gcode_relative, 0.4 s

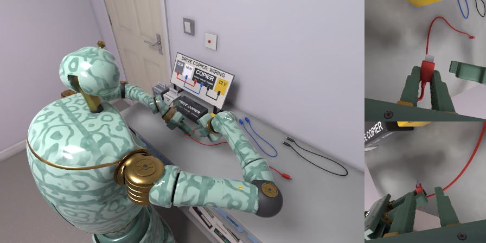R 464 -106 122, 6 65 -76, 1 -76 -65, 30. L 446 -59 93, 32 -68 -66, -6 -71 70, 17. Base. Camera -1 -527 779, 48 55 -68, 72 -69 -5

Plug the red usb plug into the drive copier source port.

T1 G91 G1 X-20.3 Y-63.1 Z12.8 A-20.1 B-5.2 C-2.1 S29.8
T2 G91 G1 X12.6 Y53.5 Z-0.6 A8.7 B0.1 C0.5 S0.3
